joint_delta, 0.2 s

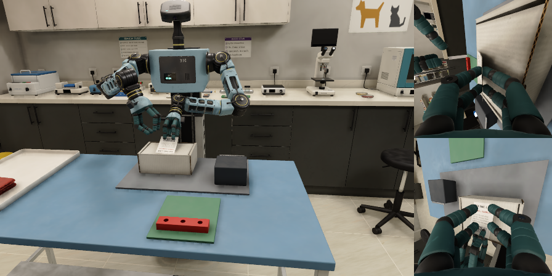R joints 67 17 -57 72 72 -80 136, 596 -10 194, 17 44 -88, 2 -90 -44, 16, tips 19 -16 131, 19 16 131, -19 16 131, -19 -16 131. L joints 40 26 -74 114 -13 -83 76, 518 37 131, 87 -2 -50, -50 1 -87, 0, tips 18 4 130, 19 -8 131, -19 -6 131, -19 5 130. Torso joints 741. Base. Camera 1592 322 514, -94 -11 -33, -11 99 -2

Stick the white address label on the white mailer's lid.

R495465487465483522500501t500500500i500500500m500501500r500499501 L500501500500500501500500t500490495i500515493m500516492r500488494 B500500500
